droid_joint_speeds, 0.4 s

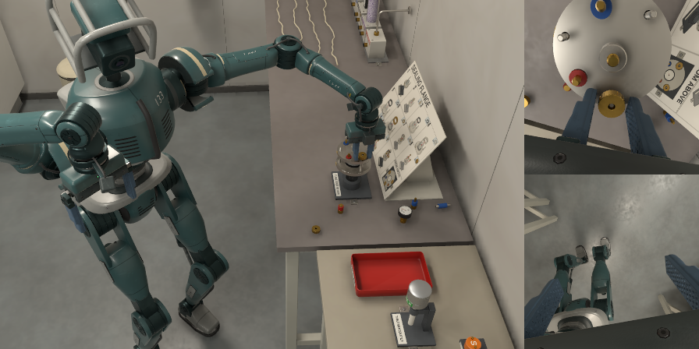R joints -16 139 42 91 -42 101 -148, 388 -278 543, 0 0 -100, 0 -100 0, 110. L joints 82 74 -91 75 -90 81 144, 451 538 178, 0 1 -100, 60 80 1, 33. Torso joints 433. Base. Camera 1142 -597 1337, -51 51 -69, 73 69 -3

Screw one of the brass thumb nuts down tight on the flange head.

[0.00, 0.00, 0.00, 0.00, 0.00, 0.00, 0.00, 0.00, 0.13, -0.01, -0.17, 0.00, 0.04, -0.03, 0.82, 0.70, 0.000, 0.000, 0.000, 0.000]
